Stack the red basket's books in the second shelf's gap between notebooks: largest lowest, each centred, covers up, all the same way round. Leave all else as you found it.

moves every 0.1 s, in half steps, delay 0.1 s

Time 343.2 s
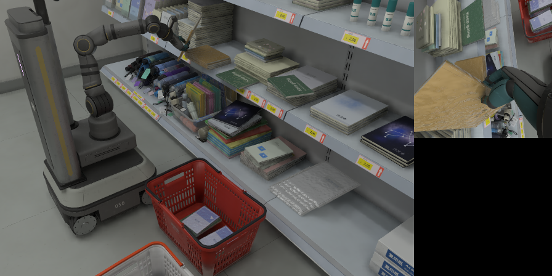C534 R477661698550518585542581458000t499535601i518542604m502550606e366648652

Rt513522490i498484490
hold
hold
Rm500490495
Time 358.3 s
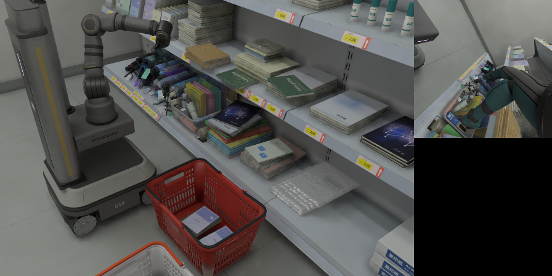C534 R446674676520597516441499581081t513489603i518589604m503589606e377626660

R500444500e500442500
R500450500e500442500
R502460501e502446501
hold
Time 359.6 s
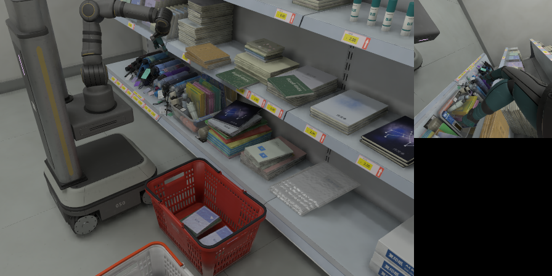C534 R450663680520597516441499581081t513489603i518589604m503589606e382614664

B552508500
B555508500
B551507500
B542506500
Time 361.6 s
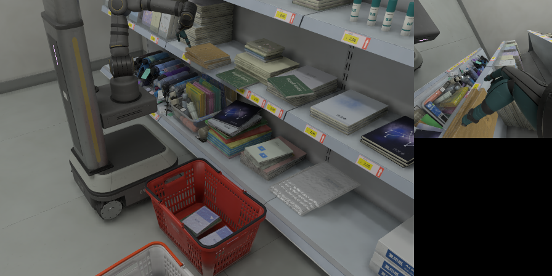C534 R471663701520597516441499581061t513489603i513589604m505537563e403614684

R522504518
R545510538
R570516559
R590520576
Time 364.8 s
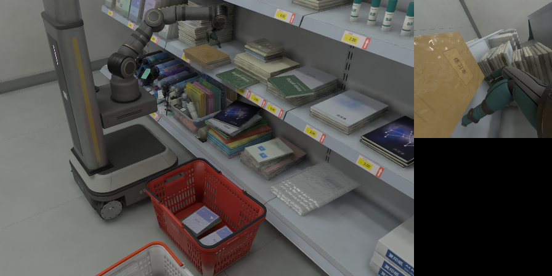C534 R505673723521596516441499581061t513489603i513589604m505537563e436631693

R418496387
R418496387
R420496391499498502500
R426498396
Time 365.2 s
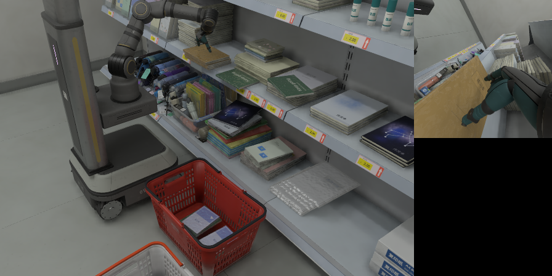C534 R493672705521596517441499581061t513489603i513589604m505537563e424621689

R434498410
R447498427e459462448
R466500452e471474458
hold
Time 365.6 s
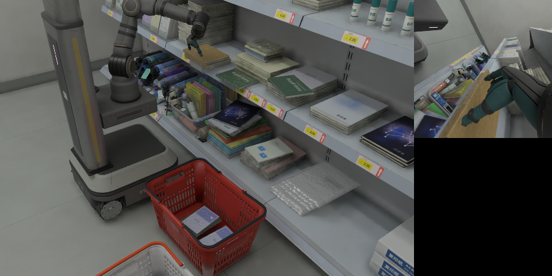C534 R483672692521596517440499580061t513489603i513589604m505537563e417615681

hold
hold
hold
R500502500
R501518503
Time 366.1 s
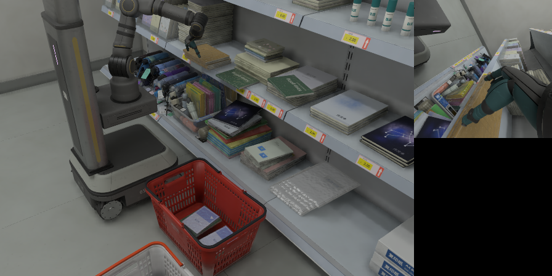C534 R483672691520597516440499580061t513489603i513589604m505537563e416614680

R501536505
R504552509
R506554510
R510542511
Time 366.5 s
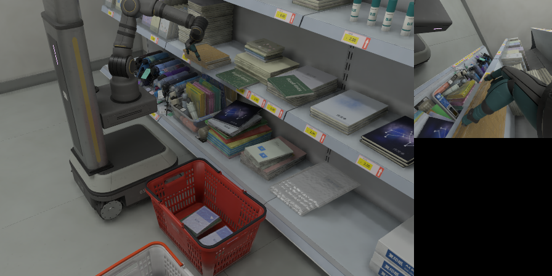C534 R483680693520597516440499580061t513489603i513589604m505537563e418615682

R515528511
R519512511
R519506511
R518500508
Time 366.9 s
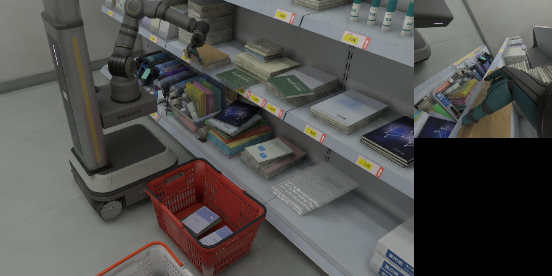C534 R486682694520597516440499580061t513489603i513589604m505537563e421617684

R517500507
hold
R505498503
R490490494
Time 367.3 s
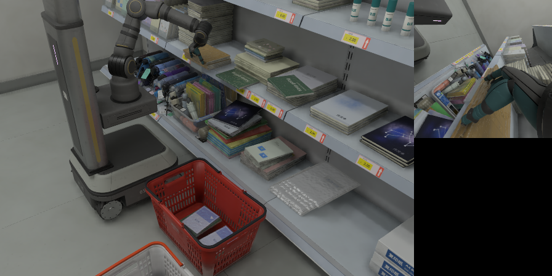C534 R487682695520597516440499580061t514489603i513589604m505537563e422618685

R471482486t498500500
R456468481
R446458482e440468460
R437442484e428470460
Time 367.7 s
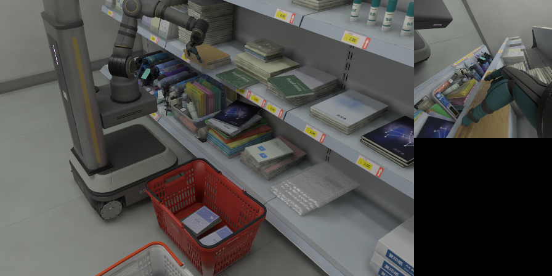C534 R482678693521596516440499580061t512489603i513589604m505537563e416614681

R434432487e425482482
R437430489t501500500e431494506
R445438491e445504523
R462456494
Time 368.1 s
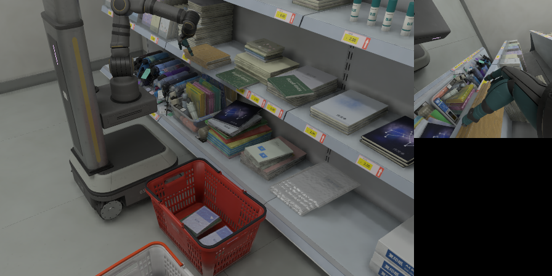C534 R472667691521597516440499580061t513489603i513589604m505537563e405612680

hold
hold
hold
hold
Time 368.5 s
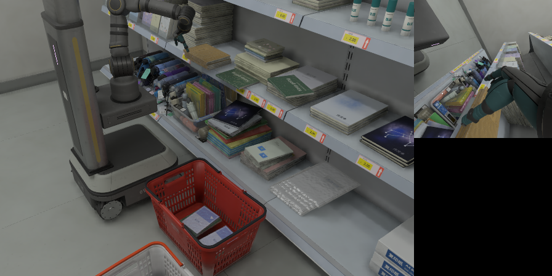C534 R469664690520597516440499580061t513489603i513589604m505537563e402613682

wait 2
Ri502500500m500501509
Ri503500500m499512529
Ri504501500m498531539
Rm499548531
Ri502503499m500537514
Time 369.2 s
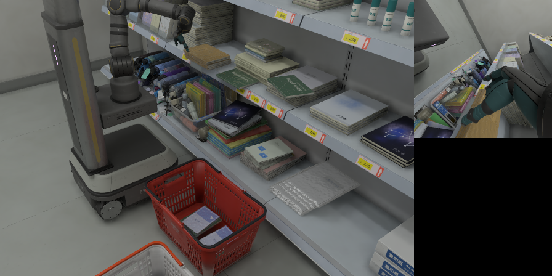C534 R469664691520597516440499580069t513489603i516587605m504555599e403613681

Rm500522501
Rm500511499
hold
hold
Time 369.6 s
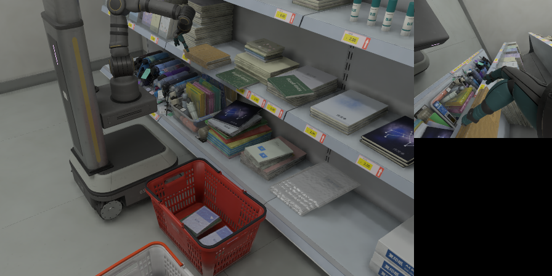C534 R469664691520597516440499580081t513489603i517587605m504589605e403613681

hold
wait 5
B493502500
B479505501
R498496499 B465508501
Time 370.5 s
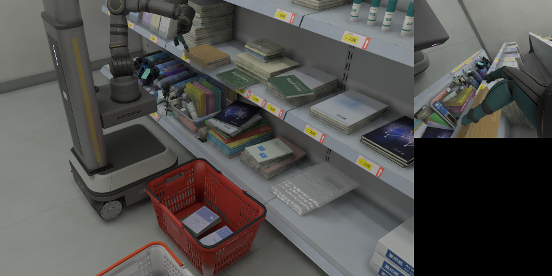C534 R468665690520597516440499580081t513489603i517587605m504590605e399613680

B459509501
B464508501
B477505501
hold
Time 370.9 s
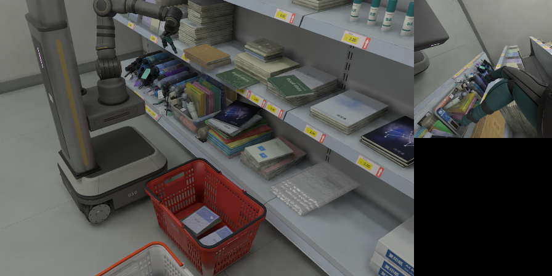C534 R453664684520597516440499580081t513489603i517587605m504590605e386613674

hold
hold
hold
hold
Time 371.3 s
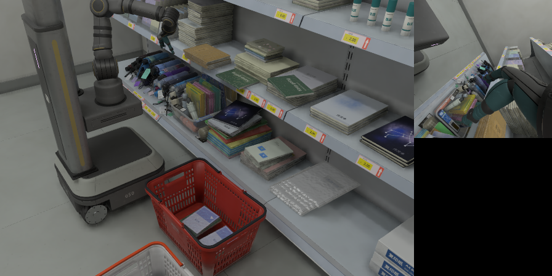C534 R452664684520597516440499580081t513489603i517587605m504590605e386613674

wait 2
R518500485496488491500t499509501i500497500m500496500
R536502470492478479500t499514501i500491500m500490500
R552502456488468470500t500515501i500490500m500488500
R556502452487464467500t500513500i500492499m500488500
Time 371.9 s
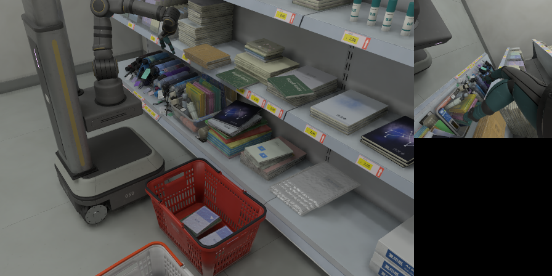C534 R456664681525596516435505576069t513500604i517580606m504583605e388612671

R557502450486464464500t500513500i500491499m500488500
R558502449486464464500t500512500i500489500m500488500e522488450
R558502449486464464500t500506500i500488500m500488500
R558502449486462464500t500504500i500495500m500495500e520492458
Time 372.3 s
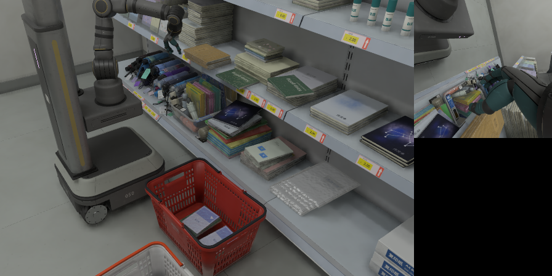C534 R465665673540591515424523561041t513514605i517567605m504568605e392610664

R558502449486462464500t500499500e522498478
R558502449486464464500t500507499i500496499m500498499e523504500
R558502449485464466500t500501500i501498500m500498500e527508514
R558504449485464466500t500507499i500495500m500497500e528508512
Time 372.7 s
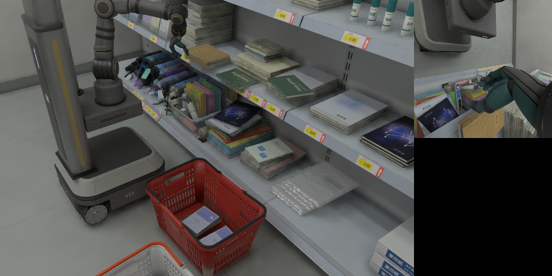C534 R476665664555582519420544540031t513519604i517561605m504563605e396610662

R560504450485464466500t501515496i500489498m500494499
R560506450486464464500t500498500i500501500m500499500
R561504448486464464500
R559504447486462464500m500503501
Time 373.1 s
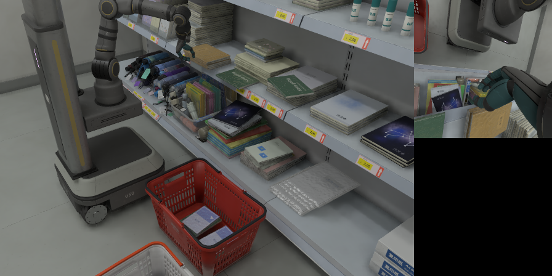C534 R484665658564573525423559522022t513524603i518557605m504560605e400611663

R559504447485462466500
R559504447485464466500
R559504447486464464500
R559504447486464464500
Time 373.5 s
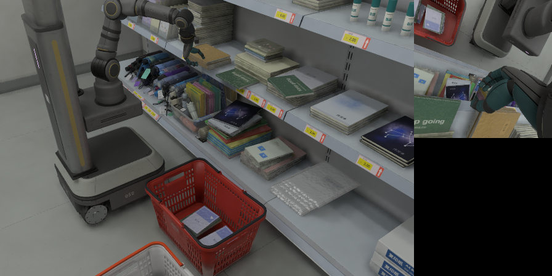C534 R495666649571561535435576500032t513517604i518562605m504562605e405613663

R559504447486464464500
R561504448486464464500
R562504446486464464500
R558504449487466467500
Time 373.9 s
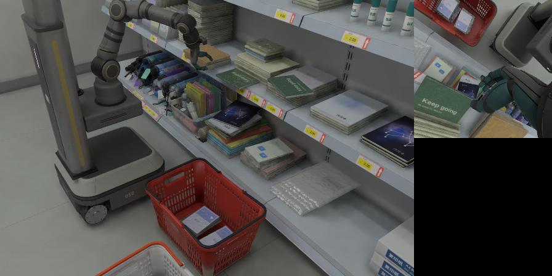C534 R505666641574550546452586483032t513517604i518562605m504562605e412615662

R541504462489474475500
R522502478
R510500492
hold
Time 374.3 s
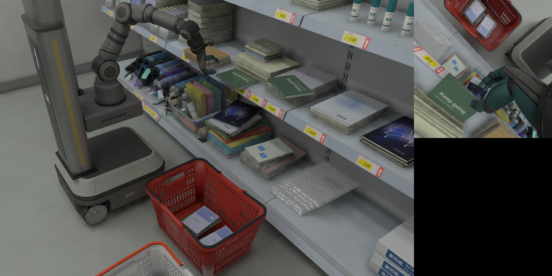C534 R510666637573544552464590475032t513517604i518562605m504562605e416616660

hold
hold
R506520506506500494500
R511544513510500487500
R517576522516500477500
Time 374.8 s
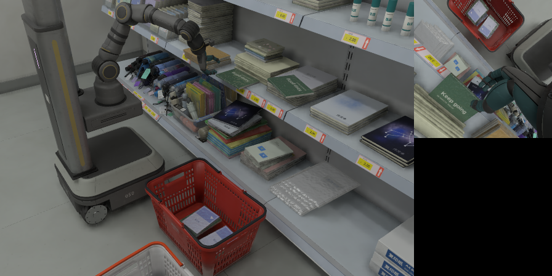C534 R510668637574542553466591475032t513517604i518562605m504562605e416616660

R522596529520500470500
R527602532522500467500
R529596533523502469500
R534576532520502470500
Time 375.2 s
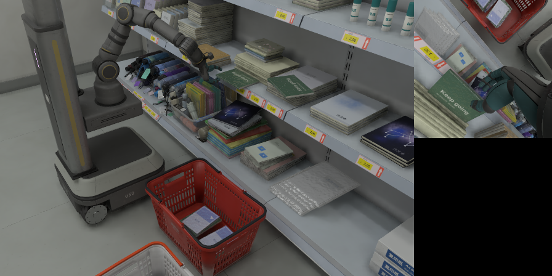C534 R515683642579522557483598487032t513517604i518562605m504562605e419618659

R539556532517502475500
R541532529513500482500
R538518527
R536508526503500495500
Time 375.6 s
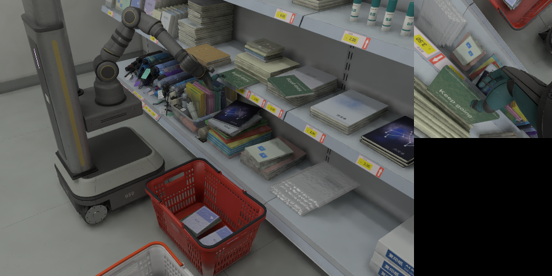C534 R520689647581509558493600495032t513517604i518562605m504562605e424622659

R532504524
R524500519
hold
hold
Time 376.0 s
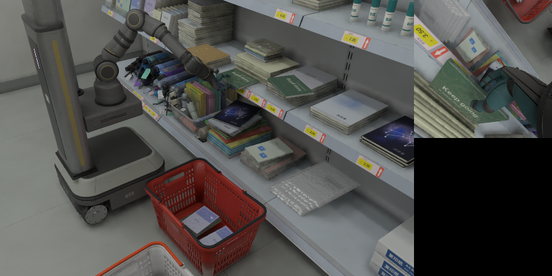C534 R525690650581507558494600496032t513517604i518562605m504562605e426623660

Rt500503500i500498500m500497500
Rt500505500i500496500m500495500
Ri500496500m500495500
Rt500504500i500496500m500495500
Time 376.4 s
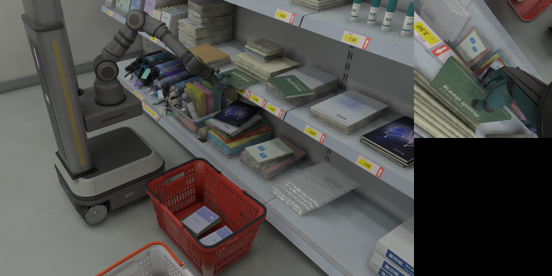C534 R525690651581507558494600496026t513520604i518559605m504558605e426623660

Rt500503500i500496500m500495500
Rt500503500i500496500m500495500
Rt500503500i500496500m500495500
Rt500503500i500496500m500495500
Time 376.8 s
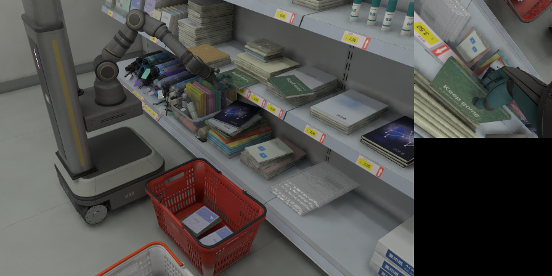C534 R525690651581507558494600496017t513524604i518554605m504552605e426623660

Rt500503500i500496500m500495500
Rt500504500i500496500m500500499
Rt500504500i500495500
Rt500504500i500495500
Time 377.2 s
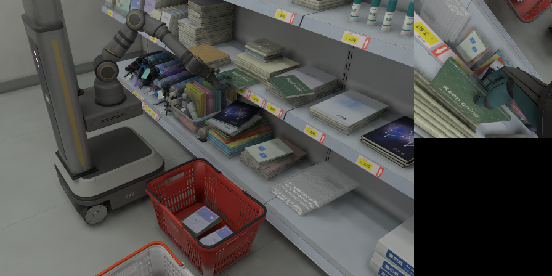C534 R525690651581507558494600496009t513528604i518550606m504550605e426623660

Rt500504500i500501500
Rt500504499i500496499m500499500
Rt501511496i499490496m500496499
Rt502517492i499484493m500493497
Rt502519492i499484493m500493497
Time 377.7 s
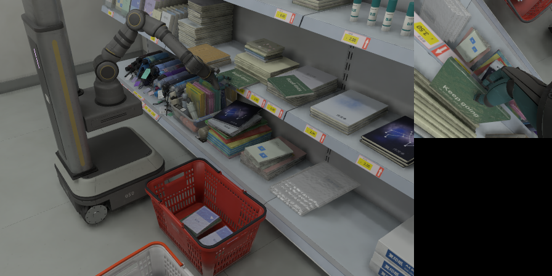C534 R525690651581507558494600496005t513531604i518548605m504549604e426623660

Rt502519492
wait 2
R499484497498500503500
R498470496497500505500
R496458495496500507500
